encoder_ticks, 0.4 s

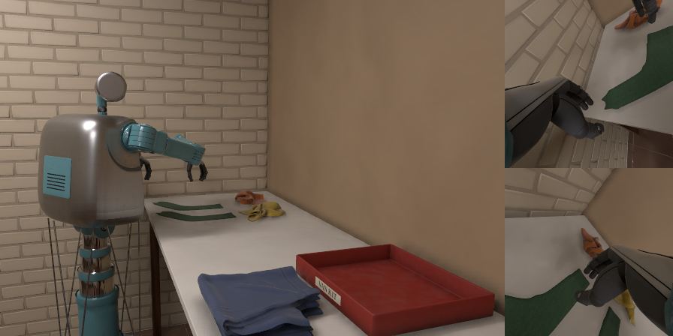R joints 79 2 -74 69 31 -93 82, 603 -17 153, 0 0 -100, 92 -39 0, 38, tips 15 20 124, 21 73 125, 4 73 125. L joints 76 57 -80 130 41 -84 79, 457 221 151, 0 0 -100, -99 -11 0, 42, tips 15 -18 124, 21 -75 125, 4 -75 125. Torso joints 324. Base. Camera -1028 -1483 520, 82 56 -14, 56 -83 1
2949,2075,1207,2836,2403,984,2980,38,15,20,124,21,73,125,4,73,125,2918,2699,1140,3528,2518,1088,2950,42,15,-18,124,21,-75,125,4,-75,125,324,0,0,2048

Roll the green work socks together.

2919,2103,1204,2778,2385,1063,2956,38,15,21,124,21,73,125,4,73,125,2890,2632,1123,3386,2486,1195,2860,43,15,-18,124,21,-75,125,4,-75,125,324,0,0,2048
